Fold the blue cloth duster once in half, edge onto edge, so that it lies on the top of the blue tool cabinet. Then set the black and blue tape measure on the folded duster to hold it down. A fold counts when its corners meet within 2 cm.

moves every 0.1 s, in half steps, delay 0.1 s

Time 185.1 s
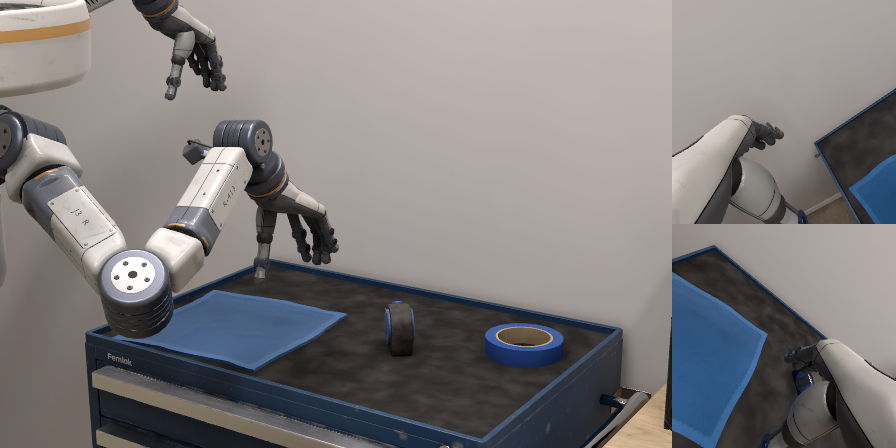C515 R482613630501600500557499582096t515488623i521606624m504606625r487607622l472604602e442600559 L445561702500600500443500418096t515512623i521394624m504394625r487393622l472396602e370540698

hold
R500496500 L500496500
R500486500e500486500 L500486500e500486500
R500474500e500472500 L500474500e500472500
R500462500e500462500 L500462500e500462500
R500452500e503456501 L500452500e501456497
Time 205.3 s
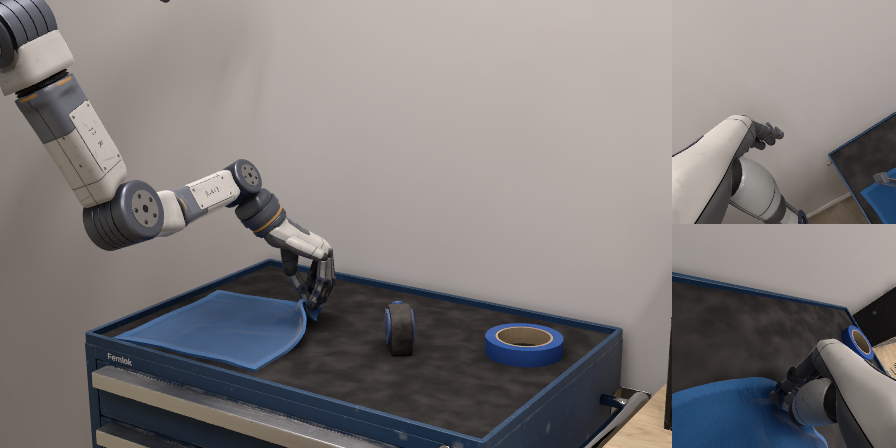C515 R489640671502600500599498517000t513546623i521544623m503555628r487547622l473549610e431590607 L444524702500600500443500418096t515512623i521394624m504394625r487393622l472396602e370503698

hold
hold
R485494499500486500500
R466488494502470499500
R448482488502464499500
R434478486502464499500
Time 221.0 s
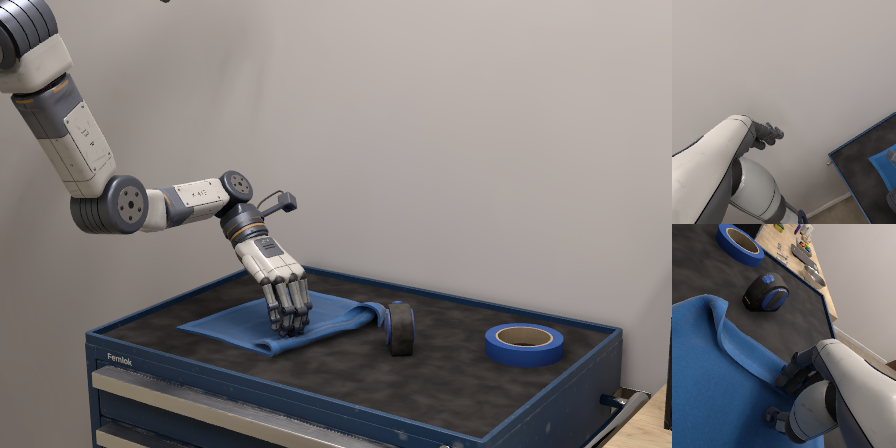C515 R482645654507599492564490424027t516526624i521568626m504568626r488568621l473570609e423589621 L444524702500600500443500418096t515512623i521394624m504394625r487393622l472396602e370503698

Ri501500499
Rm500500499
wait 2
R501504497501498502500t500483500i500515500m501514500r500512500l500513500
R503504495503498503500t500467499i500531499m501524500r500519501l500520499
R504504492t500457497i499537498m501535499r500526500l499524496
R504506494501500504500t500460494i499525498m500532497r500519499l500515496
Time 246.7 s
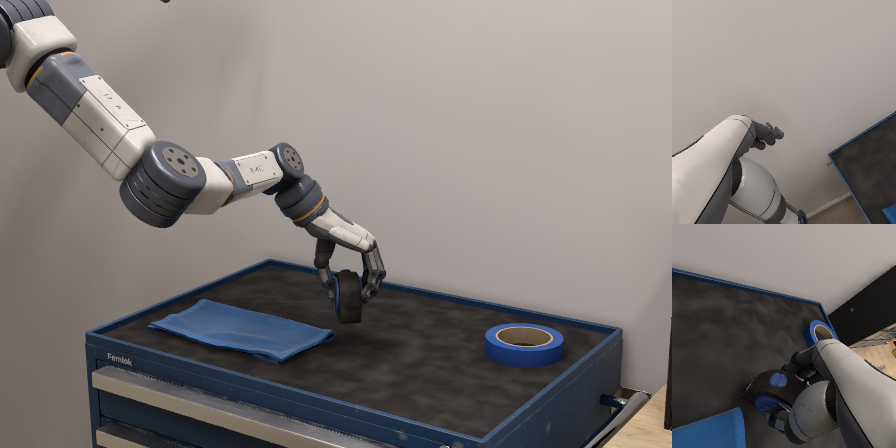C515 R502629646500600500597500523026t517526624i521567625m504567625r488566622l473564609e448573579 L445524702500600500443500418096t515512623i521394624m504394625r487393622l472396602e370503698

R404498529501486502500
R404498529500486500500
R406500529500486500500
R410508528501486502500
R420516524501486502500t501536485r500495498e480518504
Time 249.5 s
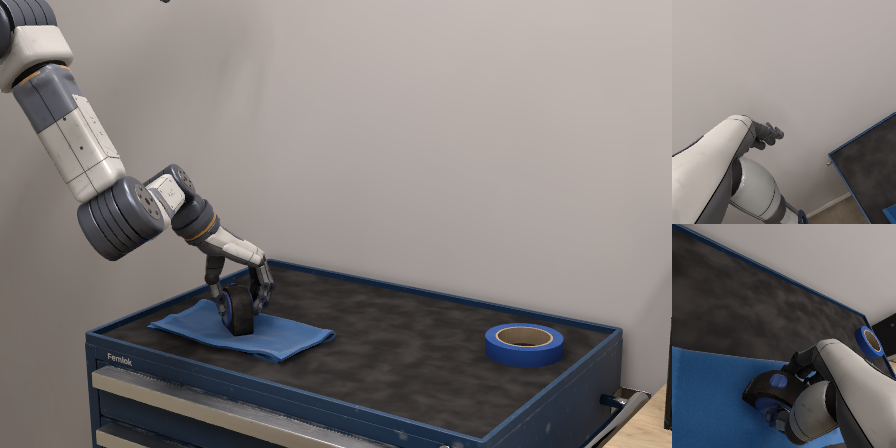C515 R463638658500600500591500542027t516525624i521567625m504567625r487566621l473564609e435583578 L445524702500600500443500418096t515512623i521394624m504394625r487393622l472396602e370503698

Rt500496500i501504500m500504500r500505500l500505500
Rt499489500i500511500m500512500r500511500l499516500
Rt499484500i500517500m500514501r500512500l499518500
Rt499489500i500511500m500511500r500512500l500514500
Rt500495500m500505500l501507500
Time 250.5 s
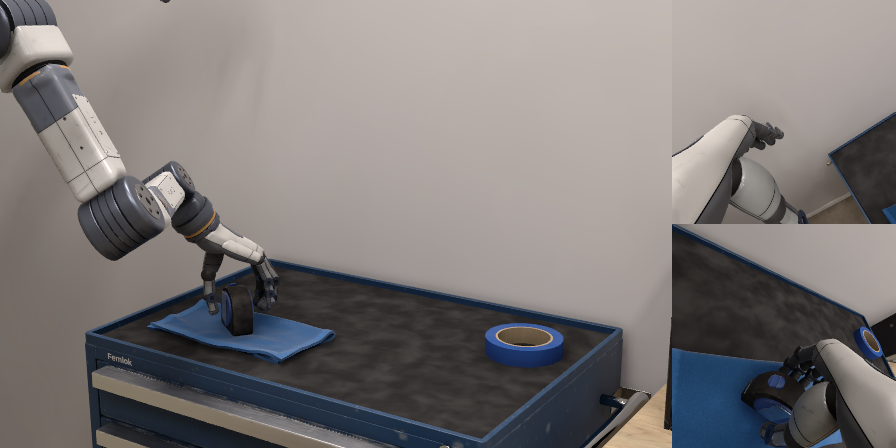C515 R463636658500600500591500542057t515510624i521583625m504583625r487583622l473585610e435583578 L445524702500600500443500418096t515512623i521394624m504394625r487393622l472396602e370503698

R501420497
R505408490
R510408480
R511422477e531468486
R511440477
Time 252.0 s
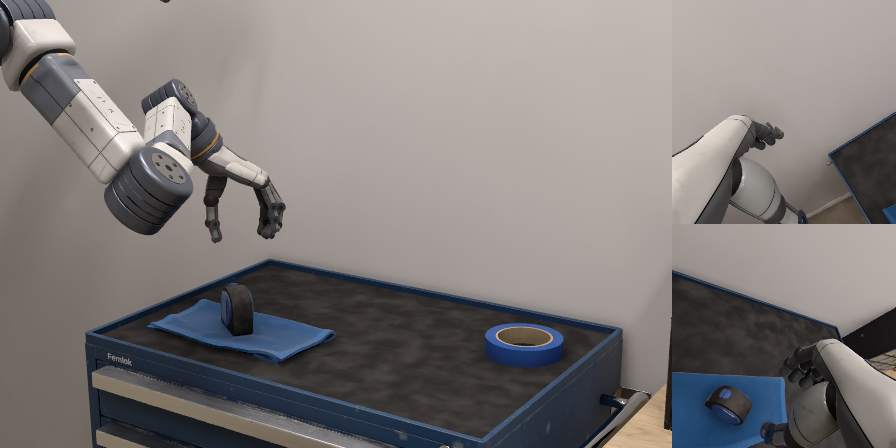C515 R465607652500600500591500542057t515511624i521583625m504583625r487583622l473585610e445573574 L445524702500600500443500418096t515512623i521394624m504394625r487393622l472396602e370503698

done
